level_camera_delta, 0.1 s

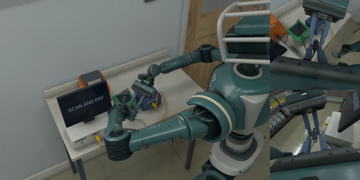R -24 1016 972, -50 51 -70, -85 -16 50, 27. L -38 1020 947, 27 67 69, 86 15 -49, 17. Base. Camera 1182, -1 68 73, 100 2 0

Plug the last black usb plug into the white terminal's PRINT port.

R500500500500500500503 L500499500500500500483 B500500500
